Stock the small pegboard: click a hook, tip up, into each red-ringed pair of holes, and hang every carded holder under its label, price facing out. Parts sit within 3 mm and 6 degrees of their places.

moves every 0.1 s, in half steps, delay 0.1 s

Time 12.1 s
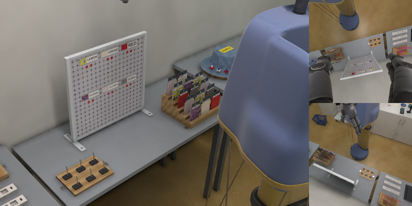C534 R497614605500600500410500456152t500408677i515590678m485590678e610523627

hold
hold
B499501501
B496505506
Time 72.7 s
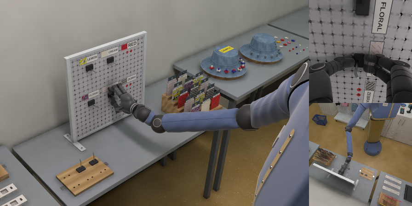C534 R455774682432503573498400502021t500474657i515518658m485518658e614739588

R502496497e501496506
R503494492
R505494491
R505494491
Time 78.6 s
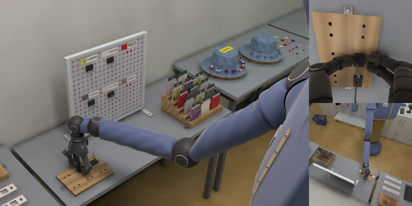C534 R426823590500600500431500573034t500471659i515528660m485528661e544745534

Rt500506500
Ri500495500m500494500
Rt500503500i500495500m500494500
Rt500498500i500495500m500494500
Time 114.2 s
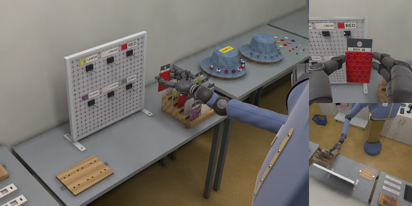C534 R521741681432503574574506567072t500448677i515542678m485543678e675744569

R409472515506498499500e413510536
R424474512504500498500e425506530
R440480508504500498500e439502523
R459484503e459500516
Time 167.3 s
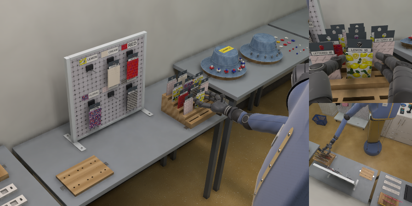C534 R583799720432505573573512567080t500448677i515551678m485551678e686738569

Ri500495500m500495500
Rt500498500i500495500m500495500
Ri500495500m500495500
Ri500495500m500495500
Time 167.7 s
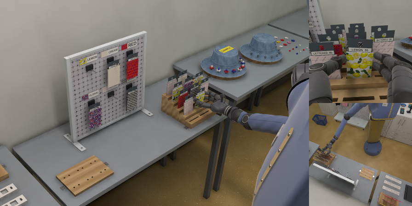C534 R583799720432505573573512567075t500447677i515545678m485546678e686738569

Ri500495500m500499500
Rt500502500i500499500
Rt500505500i500498500m500498500
hold
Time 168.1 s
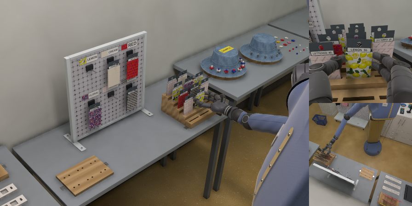C534 R583799720432505573573512567074t500447677i515542678m485544678e686738569

Rm500497499
Rt500504499i500497499m500496499
hold
hold
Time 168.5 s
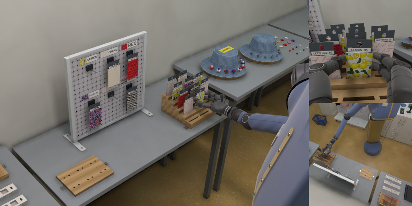C534 R583799720432505573573512567073t500448676i515543678m485543678e686738569

R500482497
R500464497
R502440497e525476510
R501422498e534468512
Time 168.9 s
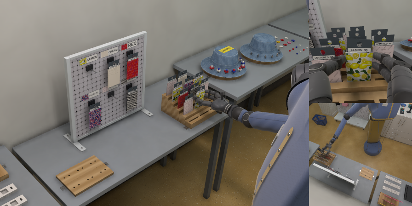C534 R583792720432505573573512567073t500448676i515543678m485543678e690735569

R493412505e528466517
R486414512e514470521
R474430507e502480520
R462446496e495490516
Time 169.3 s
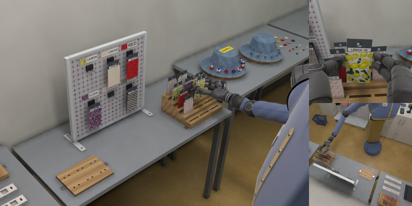C534 R579775721432505573573512567073t500448676i515543678m485543678e696728572

R446460468e495504503
R432468441e495514491
R426470426e492520484
R424468422e490520484
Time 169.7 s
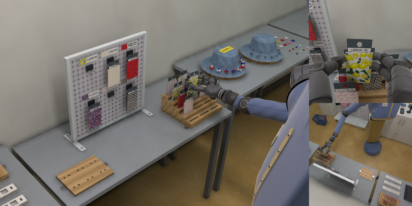C534 R567769713432506573573512567073t500448676i515543678m485543678e696729572

R423470424e486522486
R422472425e482524488
R423472426e479524491
R423470426e475524493
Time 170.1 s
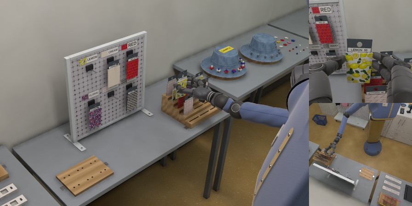C534 R548762695432505574574512567073t500448676i515543678m485543678e693735567

R418470430502498501500e467528494
R413470436e456530498
R409468444503500500500e448530505
R407468447504500498500e441530507
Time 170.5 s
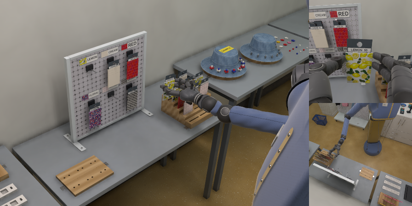C534 R529756681432505574574511567073t500448676i515543678m485543678e684741566

R406470448503498500500e435530505
R407470450503498500500e432530502
R406468448503498500500e426530503
R404468450503498500500e423530503
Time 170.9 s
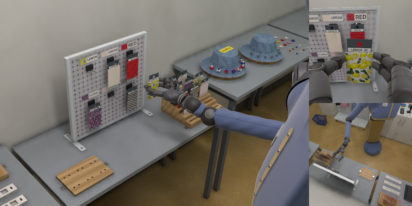C534 R507750670432503573573509567073t500448676i515543678m485543678e669749566

R404470450504498498500e419530499
R404470450506500499500e414528499
R406468448e411524496
R407468450503500500500e411522493
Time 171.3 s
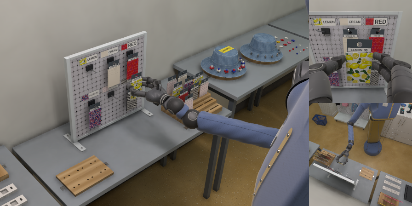C534 R488745660432502573573507568073t500448676i515543678m485543678e655754565

R406468451e409520492
R406470451504498498500e408518491
R409470451e407516488
R418472455503500500500e415510489
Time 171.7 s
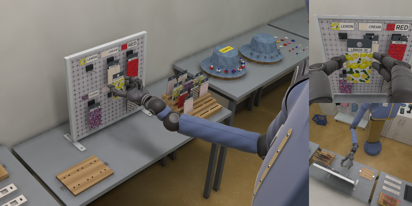C534 R465738649432501573573504568073t500448676i515543678m485543678e630760562

R430476460503500500500e426506490
R445478469e442504492
R465484477e461502495
R480490487
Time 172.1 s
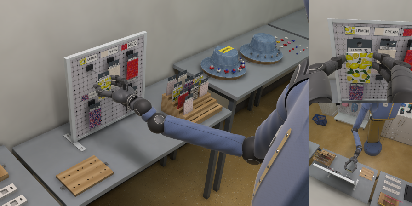C534 R452735643432500573573503568073t500448676i515543678m485543678e618761560

R492494494
hold
R501496496
hold
hold
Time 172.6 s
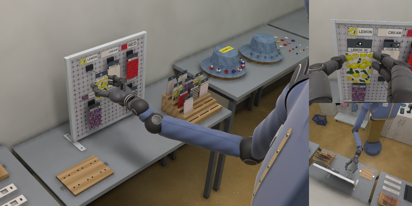C534 R450734642432500573573503568073t500448676i515543678m485543678e615761559

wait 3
R504496498
R505496497
hold
hold
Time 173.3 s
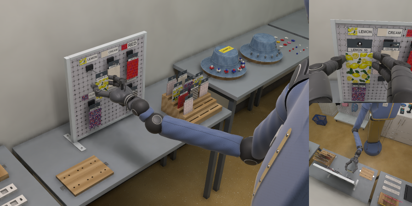C534 R451735642432500573573503568073t500448676i515543678m485543678e616761559

hold
R492496507501500498500
R484496518
R479496527
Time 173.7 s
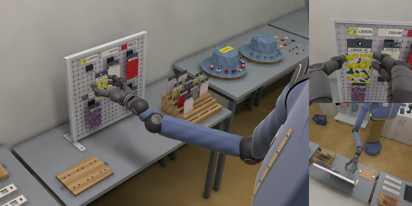C534 R449734644432500573573502568073t500448676i515543678m485543678e614760560

R476500527500502500500
R475502526e469488514
R477506523
R477502525
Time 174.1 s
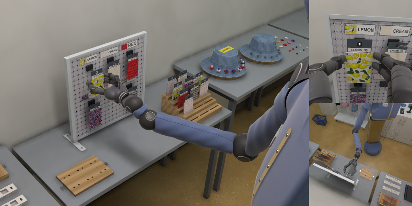C534 R443736651433500574574502567073t500448676i515543678m485543678e607758562

R477502523
R481500518
R489498511
R495498503
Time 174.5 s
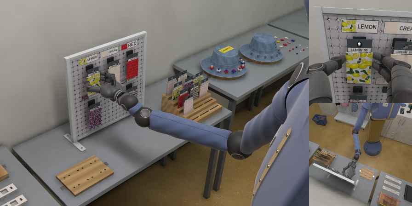C534 R439737655433500574574503567073t500448676i515543678m485543678e602757563

Rt500503500m500498500
Rt500501500i500499500m500499500
Rt500499500i500501500m500501500
Rt500498500i500502500m500502500
Rt500497500i500504500m500504500
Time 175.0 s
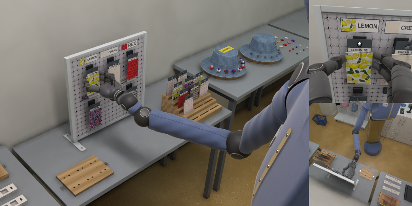C534 R438737655433500574574503567075t500447676i515544678m485544678e602757563

Rt500495500i500505500m500505500
Rt500495500i500510500m500509500
Rt500499500i500509500m500508500
hold
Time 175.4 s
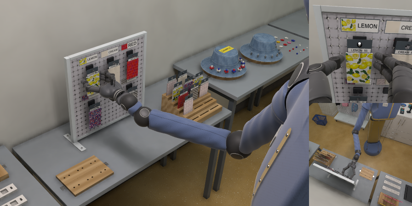C534 R438737655433500574574503567088t500442676i515552678m485552678e602757563

hold
hold
hold
R512494489
R523494475
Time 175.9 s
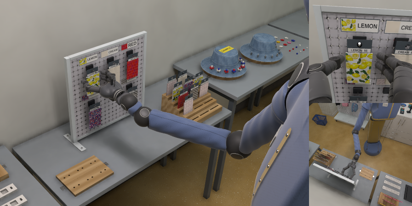C534 R439737655433500574574503567089t500443676i515555678m485554678e603757563

R539492457e541510494
R555494444e556514491
R568500452e568514488
R579512468t500501500i500499500m500499500e578512488
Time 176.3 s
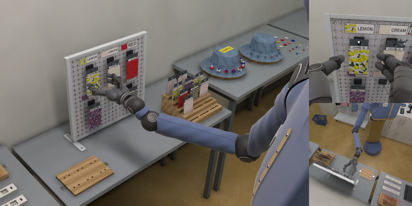C534 R451737645433501574574502567089t500443676i515555678m485554678e615760560

R589524494500500503500t500505500i500497500m500497500e588504495
R596534514t500501500i500499500m500499500e596498502
R597540526499500502500t500504500i500497500m500497500e597492506
R596540530498500503500t500500501i500500501m500500501e593488505
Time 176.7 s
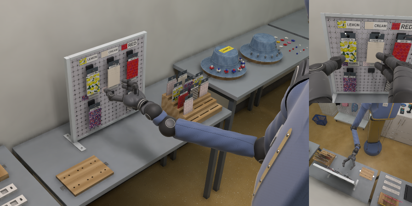C534 R471745647432501574574504568085t500446676i515553678m485553678e636760560

R596540530i500500501e592484504
R596540527500500503500t500499500i500501500m500501500e587482503
R599540530e586480501
R596540530499502502500e581478498
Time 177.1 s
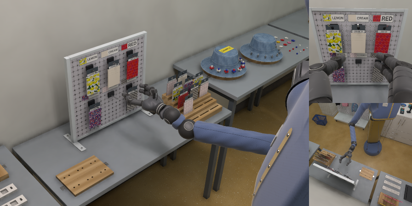C534 R492754655432500573573506568085t500446677i515553678m485553678e657756560

R594540529498502503500e577476497
R596542530
R597542529499500502500
R597538529499500502500
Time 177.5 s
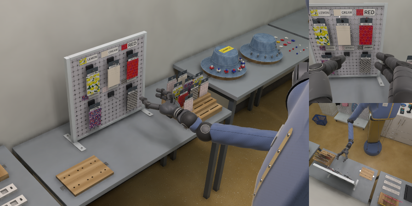C534 R511763661432500574573508568085t500446676i515553678m485553678e670752560

R596538530499500502500e562474493
R596540530499500502500e558474495
R596542530499502502500e552476493
R593542530499502502500e545478492
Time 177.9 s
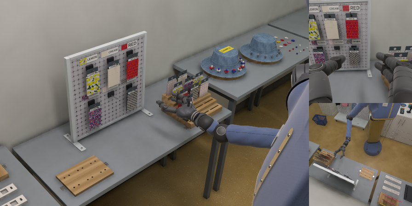C534 R535774669432500573573510568085t500446676i515553678m485553678e688745557

R592542535e537480491
R591546539499500502500e531484494
R584548546e518490499
R576552550e505496504
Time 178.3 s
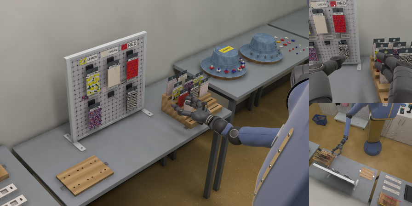C534 R554785678432500573573511568085t500446676i515553678m485553678e696741556

R567552553500502500500e494500508
R562550554e486502512
R551540545e483504512
R540532534e483504509
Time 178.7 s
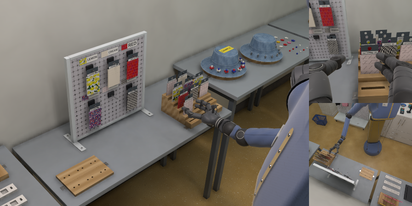C534 R567795689432500573573511568085t500446676i515553678m485553678e695741557

R525520520e485504509
R514510511
R508504503
R503498500
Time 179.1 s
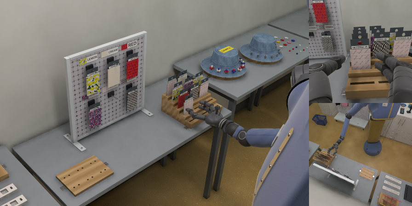C534 R572799694432500573573511567085t500446676i515553678m485553678e693741558

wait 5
R500496497
hold
hold
R492498504
R486498512
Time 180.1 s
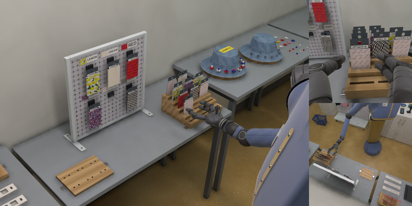C534 R572800694432500574573511567085t500446676i515553678m485553678e692741559

R481498518499500502500
R477498523
R477496523
R478496521
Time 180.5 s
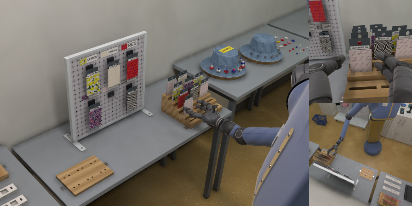C534 R568800698432500574573512567085t500446676i515553678m485553678e688743561

R486496514
R491494508
R496494502
hold
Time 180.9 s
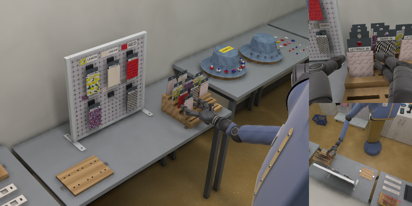C534 R564800702432500574573512567085t500446676i515553678m485553678e683744563

hold
R501496498
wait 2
Rt500504500i500496500m500496500
Rt500505500i500495500m500495500
Rt500505500i500495500m500495500
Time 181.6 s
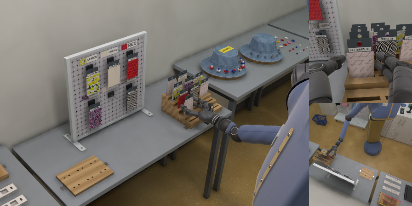C534 R564800702432500574573512567080t500448676i515551678m485551678e683744563

Rt500505500i500495500m500495500
Rt500505500i500495500m500500501
Rt500499500i500495500
Rt500499500i500495500
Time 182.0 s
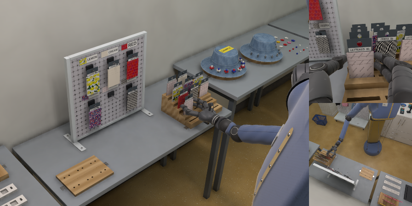C534 R564800702432500574573512567075t500451677i515546678m485550679e683744563

Rt500503500i500499500m500497500
Rt500506500i500498500m500496499
hold
hold
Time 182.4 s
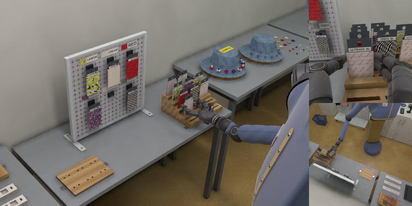C534 R564800702432500574573512567073t500452677i515546678m485550678e683744563

hold
R501484498
R501468498e510486510
R502448497e522478515
R501436496e526474513
